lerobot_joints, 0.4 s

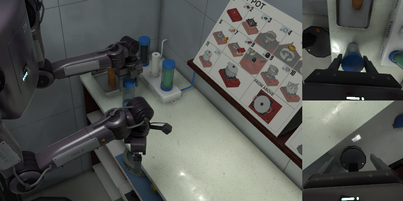R joints 8 -4 -27 98 -1 -107 28, 442 -30 175, 0 0 -100, 0 -100 0, 110. L joints -3 3 20 100 28 -99 73, 395 398 116, 0 0 -100, 87 50 0, 65. Torso joints 891. Base. Camera 437 -746 1082, 4 74 -67, 100 -1 5
{"right_j1.pos": 8.0, "right_j2.pos": -4.3, "right_j3.pos": -27.2, "right_j4.pos": 97.9, "right_j5.pos": -0.6, "right_j6.pos": -107.0, "right_j7.pos": 28.1, "right_grip.pos": 100, "left_j1.pos": -3.1, "left_j2.pos": 3.3, "left_j3.pos": 19.7, "left_j4.pos": 100.2, "left_j5.pos": 27.8, "left_j6.pos": -99.2, "left_j7.pos": 72.9, "left_grip.pos": 59, "t1.pos": 891.4, "forward.pos": 0.0, "left.pos": 0.0, "turn_left.pos": 0.0}

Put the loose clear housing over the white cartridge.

{"right_j1.pos": 8.1, "right_j2.pos": -4.4, "right_j3.pos": -27.2, "right_j4.pos": 97.8, "right_j5.pos": -0.6, "right_j6.pos": -107.0, "right_j7.pos": 28.1, "right_grip.pos": 100, "left_j1.pos": -3.1, "left_j2.pos": 3.1, "left_j3.pos": 19.8, "left_j4.pos": 100.0, "left_j5.pos": 27.8, "left_j6.pos": -98.6, "left_j7.pos": 72.8, "left_grip.pos": 43, "t1.pos": 891.3, "forward.pos": 0.0, "left.pos": 0.0, "turn_left.pos": 0.0}
